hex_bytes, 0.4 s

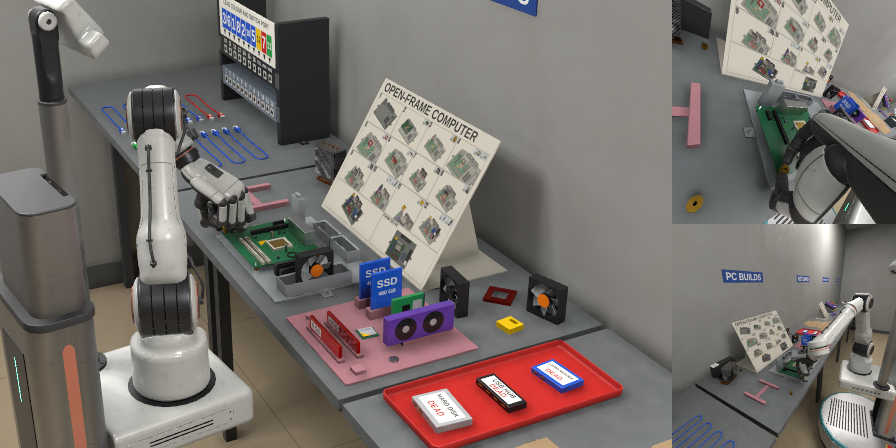R -261 1067 2240, 0 100 1, 95 0 -33, 6, tips 25 46 155, 26 84 156, 9 63 99, -14 58 88, -31 58 80. Base. Camera 1888, 0 42 91, 100 0 0

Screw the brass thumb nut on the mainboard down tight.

800800800800800800FFF7408657F38A77B27F5800800800800800800800800800800800800
